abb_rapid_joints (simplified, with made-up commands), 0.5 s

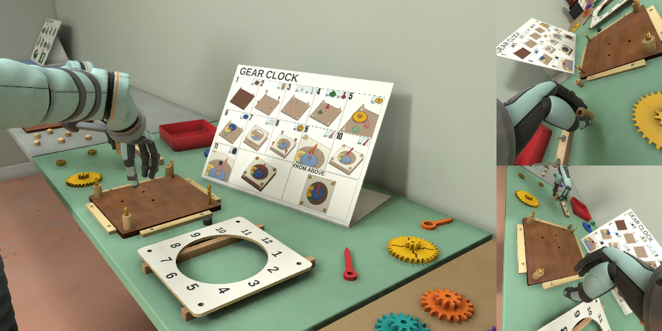R joints 35 91 -41 125 94 -46 19, 417 -283 131, -1 3 -100, 77 63 1, 33, tips 13 16 105, 18 62 105, 3 61 105. L joints 45 40 -39 103 77 -79 27, 504 103 71, 0 0 -100, -67 74 0, 12, tips 13 -26 105, 18 -50 106, 3 -50 105. Torso joints 264. Base. Camera 132 -1080 461, 51 78 -36, 83 -55 -2
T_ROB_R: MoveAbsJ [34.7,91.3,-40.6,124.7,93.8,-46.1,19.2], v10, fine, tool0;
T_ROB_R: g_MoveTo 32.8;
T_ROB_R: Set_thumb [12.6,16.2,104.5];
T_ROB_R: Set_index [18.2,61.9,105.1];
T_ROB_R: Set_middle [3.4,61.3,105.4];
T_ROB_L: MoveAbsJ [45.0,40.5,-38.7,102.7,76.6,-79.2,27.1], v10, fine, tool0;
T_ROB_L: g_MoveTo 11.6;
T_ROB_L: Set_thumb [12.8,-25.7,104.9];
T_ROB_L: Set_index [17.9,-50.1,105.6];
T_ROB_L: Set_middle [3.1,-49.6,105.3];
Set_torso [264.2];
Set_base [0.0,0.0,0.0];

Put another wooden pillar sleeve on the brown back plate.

T_ROB_R: MoveAbsJ [35.9,93.8,-38.4,117.7,113.2,-49.7,-3.8], v100, fine, tool0;
T_ROB_R: g_MoveTo 32.6;
T_ROB_R: Set_index [18.2,62.2,105.0];
T_ROB_R: Set_middle [3.4,60.9,105.3];
T_ROB_L: MoveAbsJ [58.2,24.0,-42.9,83.7,71.9,-79.4,28.8], v300, fine, tool0;
T_ROB_L: g_MoveTo 0.0;
T_ROB_L: Set_thumb [13.7,-33.6,103.0];
T_ROB_L: Set_index [17.4,-44.7,103.8];
T_ROB_L: Set_middle [3.4,-48.4,105.0];
Set_base [0.1,0.0,0.0];
